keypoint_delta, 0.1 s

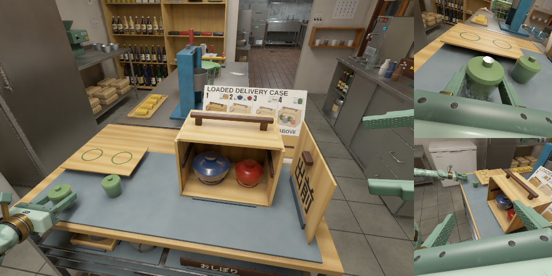R 234 167 224, -78 40 48, 41 -25 88, 110. L -445 490 423, 16 25 96, 99 0 -16, 56. Base. Head 9 33. Camera 1370, 0 55 84, 100 0 0

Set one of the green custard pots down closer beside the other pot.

R500500500 L540497494490499502510499499 B500500500 E500501
